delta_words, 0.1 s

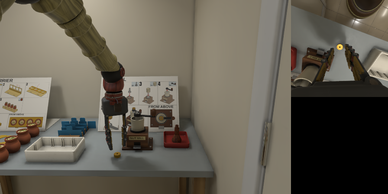R -120 377 773, 0 100 0, -95 0 -32, 41. Camera 444, 0 25 97, 100 2 0

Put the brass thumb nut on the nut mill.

R left 1 down 9 near 1 ccw 2
